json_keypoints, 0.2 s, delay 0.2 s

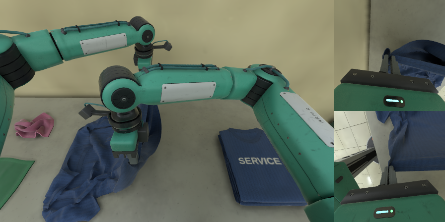R 324 89 1114, -18 0 -98, 98 0 -18, 2. L 710 83 1114, 17 -1 -99, -99 0 -17, 8. Base. Head 0 46. Camera 137 1 1490, 69 0 -72, 0 -100 0
{"right": {"points": [345.7, 88.9, 1231.8, 313.2, 89.2, 1115.8, 335.0, 89.3, 1111.8]}, "left": {"points": [690.3, 84.0, 1232.1, 696.7, 83.4, 1111.4, 724.2, 83.4, 1116.1]}, "base": [0.0, 0.0, 0.000], "head": [-0.002, 0.799]}

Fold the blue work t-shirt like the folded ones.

{"right": {"points": [352.5, 113.9, 1277.9, 320.0, 114.4, 1161.9, 341.2, 114.5, 1158.0]}, "left": {"points": [690.1, 108.3, 1278.4, 699.1, 108.6, 1157.9, 727.0, 108.5, 1163.4]}}
